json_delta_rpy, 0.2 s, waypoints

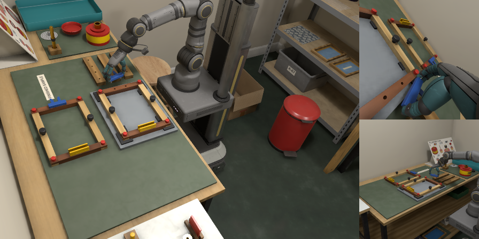R 461 47 91, 0 -1 -100, 98 21 0, 62, tips 12 3 105, 20 78 105, 6 78 105. Base. Camera 880 1080 985, -43 -56 -71, -86 50 13

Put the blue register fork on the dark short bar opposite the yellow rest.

{"arm": {"position": {"x": -8.0, "y": 21.1, "z": -9.1}, "rotation": {"roll": 0.2, "pitch": -0.6, "yaw": -10.5}, "grip": 0.59, "thumb": {"thumb_x": 3.0, "thumb_y": 26.0, "thumb_z": -2.0}, "index": {"index_x": -1.0, "index_y": -13.5, "index_z": 0.2}, "middle": {"middle_x": -1.0, "middle_y": -13.0, "middle_z": -1.0}}, "base": {"forward": 0.1, "left": -0.2, "turn_left": 0.0}}
